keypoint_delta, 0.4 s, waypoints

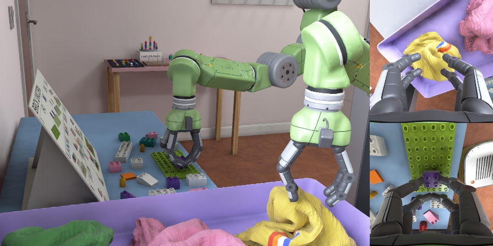R 4 420 1034, 0 100 0, 95 1 30, 25, tips 18 -19 146, 18 21 146, -18 5 141, -18 -5 141. L 225 310 638, 0 100 0, -97 0 24, 42, tips 18 29 147, 18 -29 147, -18 -29 147, -18 29 147. Base. Camera 460, 1 29 96, 100 -3 0

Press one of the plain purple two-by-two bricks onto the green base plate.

R495506498519500505491498496t500531484i500457475m500476485r500525485 L500500500504500499496500501t500500500i500500500m500500500r500500500 B500500500
